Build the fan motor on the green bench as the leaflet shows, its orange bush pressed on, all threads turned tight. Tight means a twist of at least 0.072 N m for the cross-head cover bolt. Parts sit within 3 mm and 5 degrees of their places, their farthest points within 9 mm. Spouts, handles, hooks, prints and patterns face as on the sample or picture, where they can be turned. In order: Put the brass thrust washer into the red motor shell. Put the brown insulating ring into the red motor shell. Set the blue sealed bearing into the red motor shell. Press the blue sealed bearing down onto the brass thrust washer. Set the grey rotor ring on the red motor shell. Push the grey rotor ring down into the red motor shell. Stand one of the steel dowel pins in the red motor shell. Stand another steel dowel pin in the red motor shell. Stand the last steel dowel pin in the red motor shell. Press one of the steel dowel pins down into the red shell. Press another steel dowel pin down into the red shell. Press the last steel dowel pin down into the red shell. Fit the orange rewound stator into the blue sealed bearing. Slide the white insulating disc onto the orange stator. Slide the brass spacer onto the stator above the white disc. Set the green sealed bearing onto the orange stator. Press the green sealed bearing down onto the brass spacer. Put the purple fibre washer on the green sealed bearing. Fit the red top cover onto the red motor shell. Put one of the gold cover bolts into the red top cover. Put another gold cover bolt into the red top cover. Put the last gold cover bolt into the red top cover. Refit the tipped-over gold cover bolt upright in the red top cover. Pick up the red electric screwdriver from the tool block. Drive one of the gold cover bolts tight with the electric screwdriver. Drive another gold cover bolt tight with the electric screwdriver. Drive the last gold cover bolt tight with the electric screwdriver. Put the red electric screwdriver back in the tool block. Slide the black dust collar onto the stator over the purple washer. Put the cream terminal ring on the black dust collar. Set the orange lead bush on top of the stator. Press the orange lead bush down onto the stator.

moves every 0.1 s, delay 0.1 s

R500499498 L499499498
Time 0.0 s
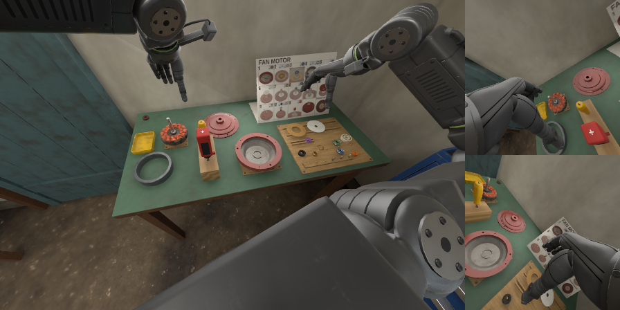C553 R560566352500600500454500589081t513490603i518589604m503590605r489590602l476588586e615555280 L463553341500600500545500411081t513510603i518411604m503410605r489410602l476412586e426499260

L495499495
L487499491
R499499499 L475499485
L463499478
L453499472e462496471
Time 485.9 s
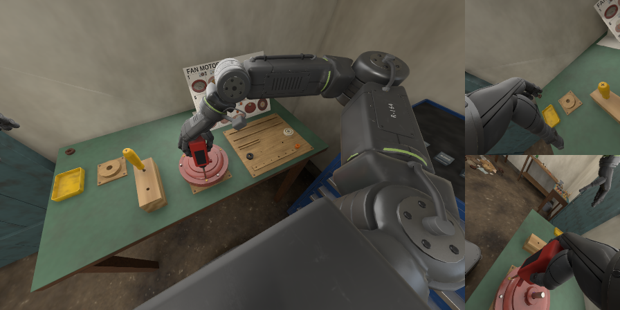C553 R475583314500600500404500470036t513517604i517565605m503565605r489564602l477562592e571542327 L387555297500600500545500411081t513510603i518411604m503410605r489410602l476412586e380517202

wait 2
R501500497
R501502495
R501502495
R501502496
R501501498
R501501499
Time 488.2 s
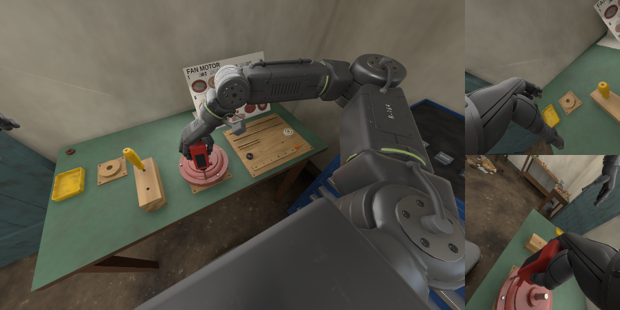C553 R475586313500600500404500470036t513517604i517565605m503565605r489564602l477562592e571544328 L387555297500600500545500411081t513510603i518411604m503410605r489410602l476412586e380517203

hold
hold
hold
hold
hold
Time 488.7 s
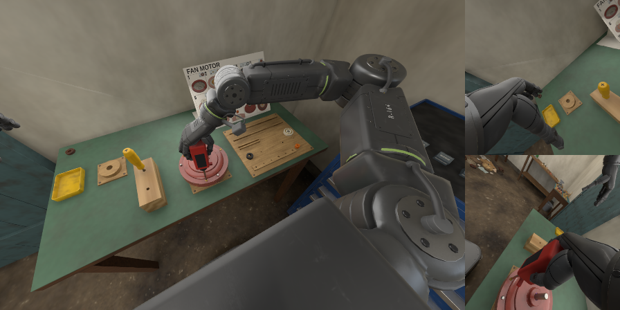C553 R475586313500600500404500470036t513517604i517565605m503565605r489564602l477562592e571544328 L387555297500600500545500411081t513510603i518411604m503410605r489410602l476412586e380517203

R501504499
hold
hold
hold
hold
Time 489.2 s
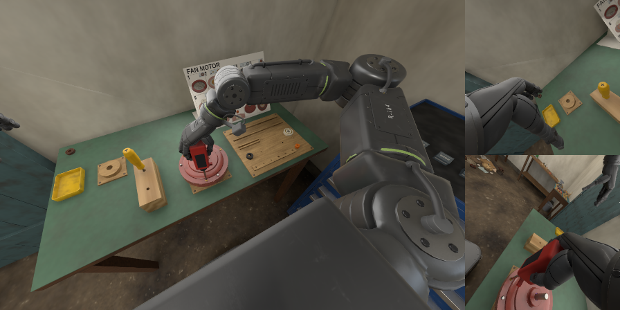C553 R475586313500600500404500470036t513517604i517565605m503565605r489564602l477562592e570544328 L387555297500600500545500411081t513510603i518411604m503410605r489410602l476412586e380517203

hold
hold
hold
hold
hold
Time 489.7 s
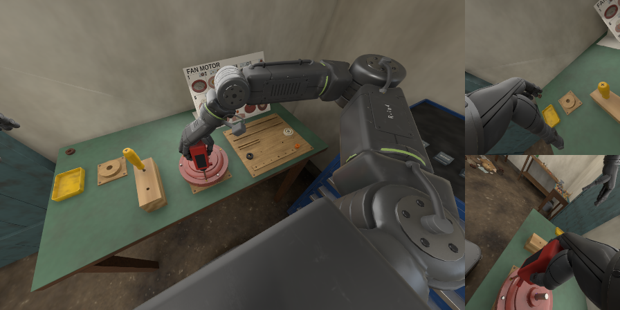C553 R475587313500600500404500470036t513517604i517565605m503565605r489564602l477562592e570544328 L387555297500600500545500411081t513510603i518411604m503410605r489410602l476412586e380517203

R501504500
hold
hold
hold
hold
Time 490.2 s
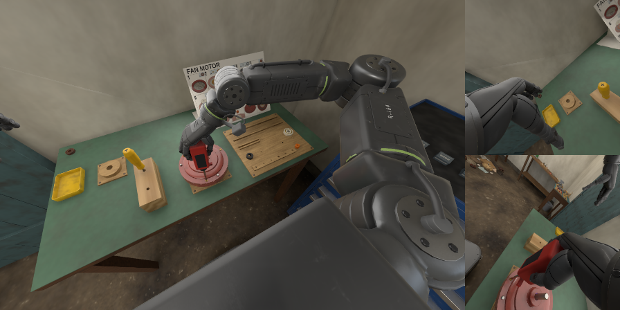C553 R475587313500600500404500470036t513517604i517565605m503565605r489564602l477562592e570544328 L387555297500600500545500411081t513510603i518411604m503410605r489410602l476412586e380517203

hold
hold
hold
hold
hold
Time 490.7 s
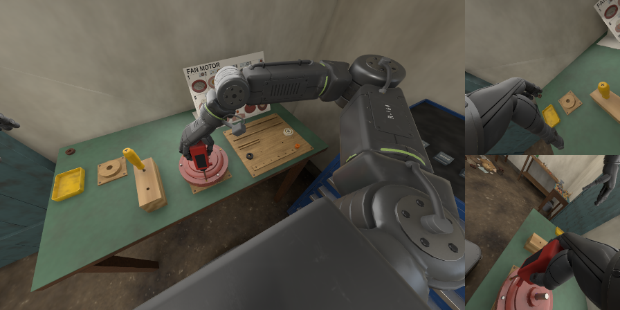C553 R475587313500600500404500470036t513517604i517565605m503565605r489564602l477562592e570544328 L387555297500600500545500411081t513510603i518411604m503410605r489410602l476412586e380517203

hold
R501504499
hold
hold
hold
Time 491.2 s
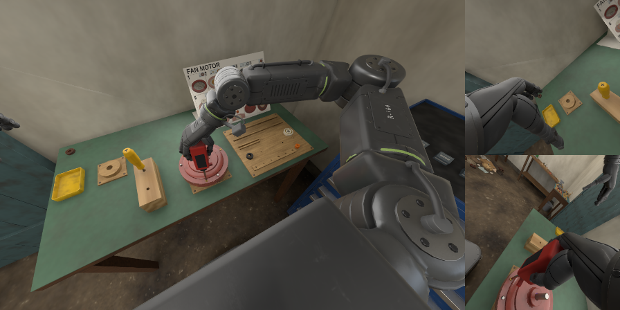C553 R475587313500600500404500470036t513517604i517565605m503565605r489564602l477562592e570544328 L387555297500600500545500411081t513510603i518411604m503410605r489410602l476412586e380517203

hold
hold
hold
hold
hold
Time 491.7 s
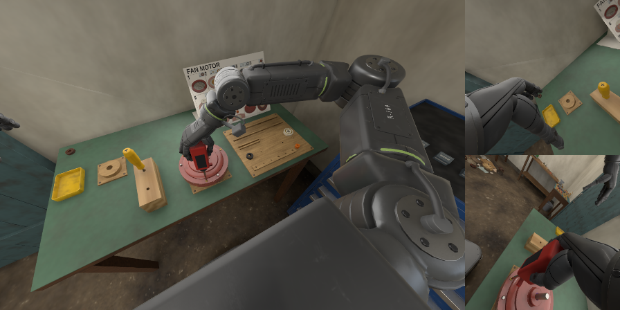C553 R475587313500600500404500470036t513517604i517565605m503565605r489564602l477562592e570544328 L387555297500600500545500411081t513510603i518411604m503410605r489410602l476412586e380517203

hold
hold
R501503500500500500500
hold
hold
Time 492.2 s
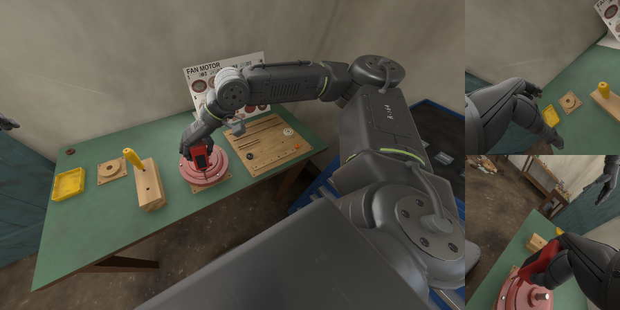C553 R475587313500600500405500470036t511517604i517565605m503565605r489565602l477562592e570544328 L387555297500600500545500411081t513510603i518411604m503410605r489410602l476412586e380517203

hold
hold
R502502500500498500500
R501500500500495500500
R501500501500493500500
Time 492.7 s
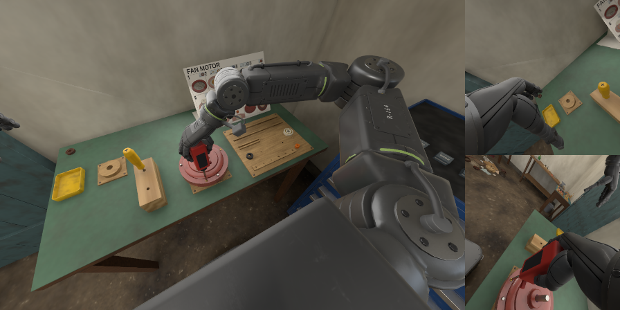C553 R475587312500600499406500465036t504518603i518564605m504567605r490568602l477562592e570545328 L387555297500600500545500411081t513510603i518411604m503410605r489410602l476412586e380517203

R501499501500493500500
R501499501501493500500
R501499501501494500500
R501499501501495500500
R501499500501497500500
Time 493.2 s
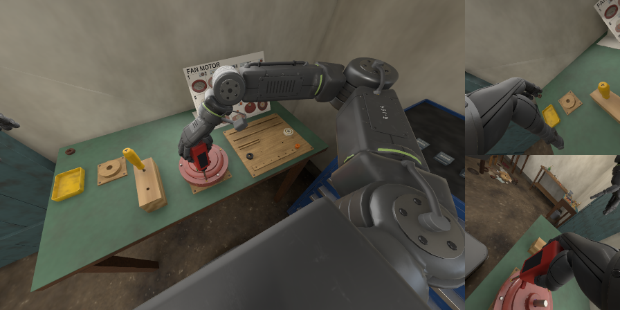C553 R475587312500600499411500454036t506517603i517564605m504567606r489568602l477562592e569546328 L387555297500600500545500411081t513510603i518411604m503410605r489410602l476412586e380517203

hold
hold
hold
R501490499
R498481499
R482478496e480486505
